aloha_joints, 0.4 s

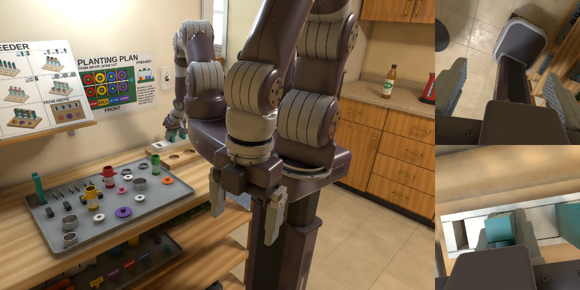R joints 108 45 47 71 -52 -15 28, -49 -655 955, 6 -47 -88, -99 -12 0, 19. L joints 17 -9 22 131 0 36 0, 278 255 1214, 0 0 -100, 29 -96 0, 94. Torso joints 910. Base. Camera 551 548 1538, -54 -73 -42, -81 58 3
[0.299, -0.160, 0.385, 2.294, -0.003, 0.627, 0.000, 1.00, 1.893, 0.793, 0.824, 1.238, -0.906, -0.259, 0.495, 0.21, 0.910, 0.000, 0.000, 0.000]

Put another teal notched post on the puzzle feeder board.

[0.299, -0.160, 0.385, 2.295, -0.003, 0.627, 0.001, 1.00, 1.893, 0.795, 0.829, 1.235, -0.901, -0.254, 0.488, 0.33, 0.910, 0.000, 0.000, 0.000]
